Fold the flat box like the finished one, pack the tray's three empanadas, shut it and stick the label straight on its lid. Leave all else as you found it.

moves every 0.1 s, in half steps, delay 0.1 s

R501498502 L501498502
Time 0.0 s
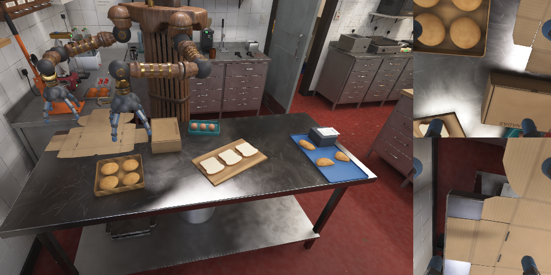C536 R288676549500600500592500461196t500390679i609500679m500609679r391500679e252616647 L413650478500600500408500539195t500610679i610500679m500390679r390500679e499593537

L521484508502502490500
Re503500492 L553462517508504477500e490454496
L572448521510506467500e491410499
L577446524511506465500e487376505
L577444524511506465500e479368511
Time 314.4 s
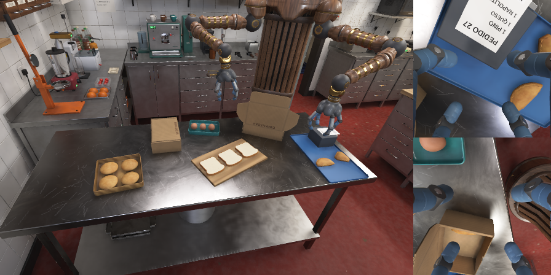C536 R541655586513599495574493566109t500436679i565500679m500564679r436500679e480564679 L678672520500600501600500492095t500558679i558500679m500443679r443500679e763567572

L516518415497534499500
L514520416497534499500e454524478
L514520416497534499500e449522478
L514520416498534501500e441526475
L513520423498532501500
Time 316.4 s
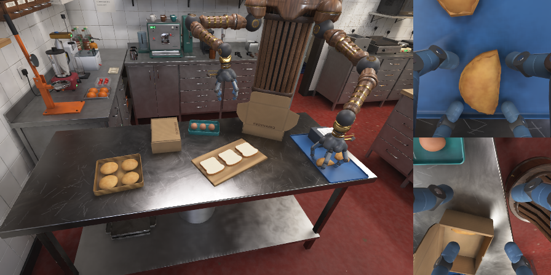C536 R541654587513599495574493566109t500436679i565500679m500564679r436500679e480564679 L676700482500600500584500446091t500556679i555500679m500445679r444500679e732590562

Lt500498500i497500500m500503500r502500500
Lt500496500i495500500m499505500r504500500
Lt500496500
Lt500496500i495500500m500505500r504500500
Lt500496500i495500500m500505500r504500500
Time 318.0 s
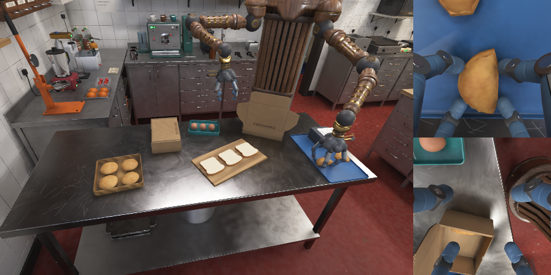C536 R541655587513599495574493566109t500436679i565500679m500564679r436500679e480564679 L676700482500600500584500446067t500542678i545500679m500455679r457501679e732590562

L503474503
L502448504r508498498
L501426502i488501497r507497498e508460494
L501416502t500495499i491500498r508498498e508452494
L502420504t500497499i496500499m500505499r505500498e507460495
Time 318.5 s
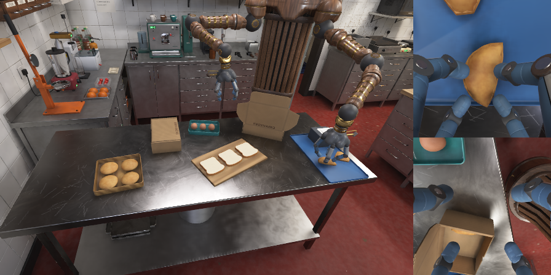C536 R541654586513599495574493566109t500436679i565500679m500564679r436500679e480564679 L676690482500600499584500446049t500534676i535500675m500466675r466500676e736584561

L501450502t500506503i507500504m500492504r494501503e498478496
Lt500501503i503500504m500496504r497500504
Lm500498503
Lt500496501i497500501m500502501r502500501
Lt500495500i495500500m500504500r505500500
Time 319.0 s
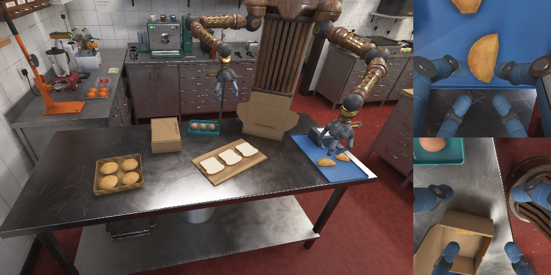C536 R541655586513599495574493566109t500436679i565500679m500564679r436500679e480564679 L676680482500600500584500446051t500535679i536500679m500464678r465500679e738577561

Lt500495500i495500500m500504500r505500500
Lt500494500i495500500m500504500r505500500
Lt500495500i495500500m500504500r505500500
L502498504t500495500i495500500m500504500r505500500
Lt500495500i494500500m500504500r505500500
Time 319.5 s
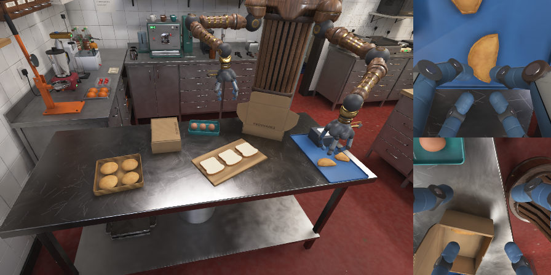C536 R541655587513599495574493566109t500436679i565500679m500564679r436500679e480564679 L676680482500600500584500446038t500527679i529500679m500469679r471500679e738577561

Lt500495500i494500500m500504500r506500500
Lt500495500i494500500m500505500r506500500
L501496502t500494500i494500500r506500500
Lt500494499i494500499m500505500r506500499
L501498502t500494499i494500499m500505500r506500499
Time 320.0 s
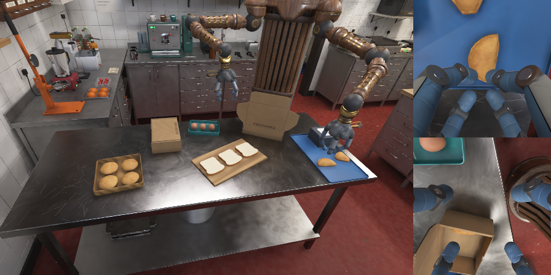C536 R541655586513599495574493566109t500436679i565500679m500564679r436500679e480564679 L676679482500600500584500446024t500519679i521500679m500475679r479500679e738577561

Lt500495500i494500500m500505500r506500500
Lt500496500i495500500m500505500r505500500
Lt500496500i495500500m500505500r505500500
Lt500495500i494500500m500505500r506500500
Lt500495500i494500500m500506500r506500500
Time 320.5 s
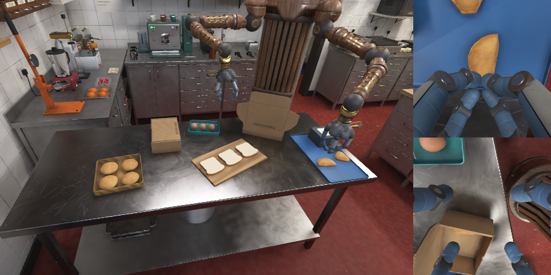C536 R541655586513599495574493566109t500436679i565500679m500564679r436500679e480564679 L676679482500600500584500446010t500512679i514500679m500482679r487500679e738577561

Lt500495500i493500499m500506500r507501499
L506500504t500507499i504501498m500498499r495501498
L513506505t500512499i511501499m500492499r488501499
L518510506t500516499i516501498m500486499r481501500
L519510505t500518500i519500500m500482501r481500500
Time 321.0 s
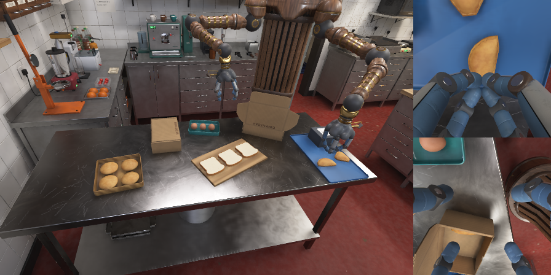C536 R541655586513599495574493566109t500436679i565500679m500564679r436500679e480564679 L677680483500600500584500446012t500515679i515500679m500484679r485500679e739578562

L521508504t500518499i519500499m500481500r482500499
L520510507t500518499i519500500m500481500r483500499
L514508507t500518500i519500500m500481500r481500500
Lt500518500i519500500m500481500r481500500
Lt500513500i514500500m500486500r486500500
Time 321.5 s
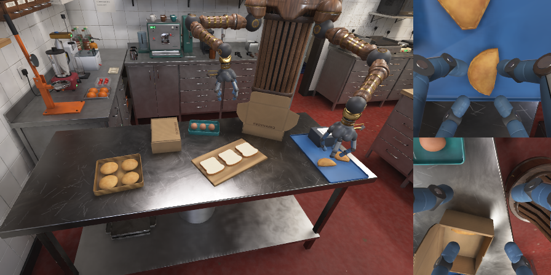C536 R541655586513599495574493566109t500436679i565500679m500564679r436500679e480564679 L682683483500600500584500446066t500544679i542500679m500458679r458500679e743579563

L501498502
hold
L493512499500508500500i501500500m500499500r499500500
L480538493500520500500t500499500
L475558493500522500500e445540489
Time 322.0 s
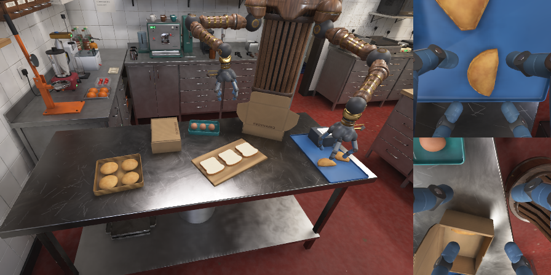C536 R541654587513599495574493566109t500436679i565500679m500564679r436500679e480564679 L681684483500600500583500444093t500556679i556500679m500444679r444500679e742580563

L485566496500512500500e449540492
L496556500
L502538504
L502520504
L503506503
